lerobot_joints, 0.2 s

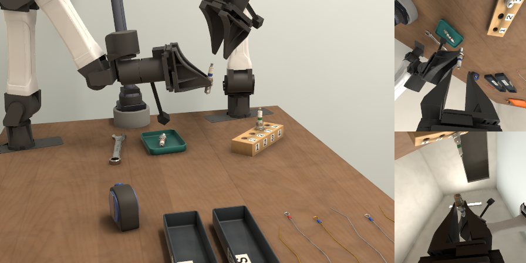R joints 61 6 145 -67 84 6, 264 117 960, 39 92 9, -92 38 9, 18. L joints 21 -7 88 83 60 -40, 273 152 1029, 5 -55 -83, 91 36 -19, 34. Camera 1345 -323 1234, -88 34 -32, 37 93 -3
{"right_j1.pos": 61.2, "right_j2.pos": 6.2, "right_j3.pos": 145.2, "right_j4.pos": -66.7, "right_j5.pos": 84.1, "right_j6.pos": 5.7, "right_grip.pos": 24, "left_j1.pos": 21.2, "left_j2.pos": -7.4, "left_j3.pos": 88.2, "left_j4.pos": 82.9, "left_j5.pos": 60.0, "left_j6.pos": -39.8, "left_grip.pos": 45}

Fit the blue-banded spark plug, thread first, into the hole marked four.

{"right_j1.pos": 61.2, "right_j2.pos": 6.2, "right_j3.pos": 145.2, "right_j4.pos": -66.7, "right_j5.pos": 84.1, "right_j6.pos": 5.7, "right_grip.pos": 11, "left_j1.pos": 22.0, "left_j2.pos": -7.9, "left_j3.pos": 89.9, "left_j4.pos": 80.7, "left_j5.pos": 60.0, "left_j6.pos": -38.5, "left_grip.pos": 45}
